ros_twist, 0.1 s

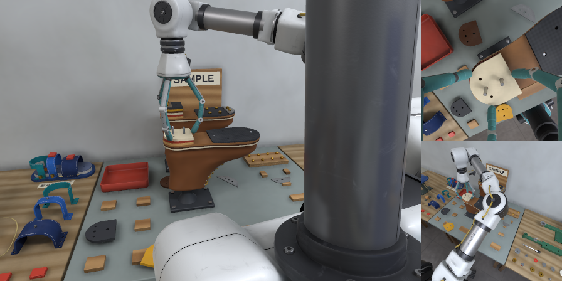R 624 -28 232, 0 0 -100, -93 -37 0, 74, tips 0 -43 200, 37 22 199, -38 22 199. Base. Camera -55 122 485, 87 -32 -38, -34 -94 0

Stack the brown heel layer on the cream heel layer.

twist: {linear: {x: 0.001, y: 0.004, z: 0.024}, angular: {x: 0.00, y: 0.00, z: 0.00}}
gripper: {position: 0.073}
thumb: {thumb_x: 0.000, thumb_y: 0.000, thumb_z: 0.000}
index: {index_x: 0.000, index_y: 0.000, index_z: 0.000}
middle: {middle_x: 0.000, middle_y: 0.000, middle_z: 0.000}
cmd_vel: {linear: {x: 0.000, y: 0.000}, angular: {z: 0.00}}
